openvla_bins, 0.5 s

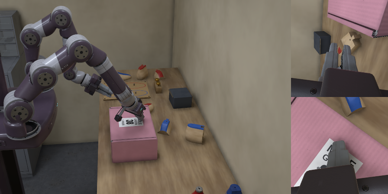R -22 97 1538, 34 52 79, 80 28 -53, 0. L -182 -19 1651, 85 46 27, -53 75 39, 10. Base. Camera 949, 0 -88 -47

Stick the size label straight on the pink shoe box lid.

127 123 126 128 128 128 0 128 128 128 128 128 128 28 128 128 128
